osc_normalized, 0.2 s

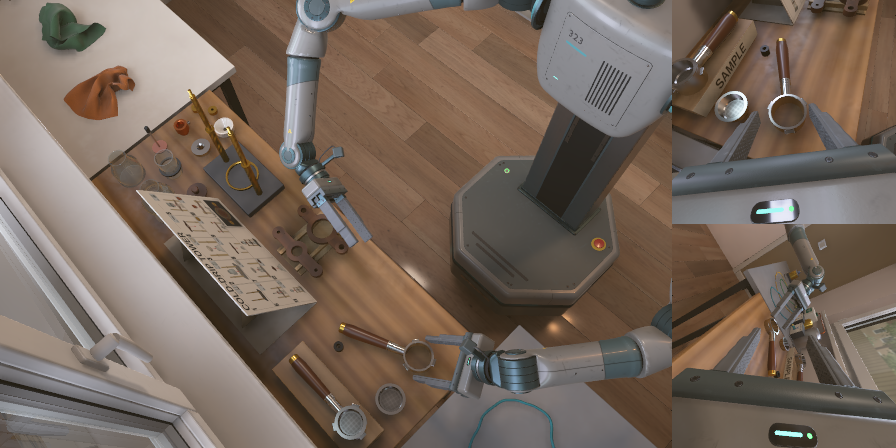R 635 -164 895, 12 97 -22, 56 12 82, 81. L 706 132 793, 32 -61 -73, -89 -46 0, 85. Base. Camera 933 271 2148, -20 -36 -91, -74 66 -10

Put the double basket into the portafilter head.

[0.000, 0.000, 0.000, 0.000, 0.000, 0.000, -0.26, 0.264, 0.046, 0.079, -0.007, -0.005, 0.298, -0.33, 0.000, 0.000, 0.000]
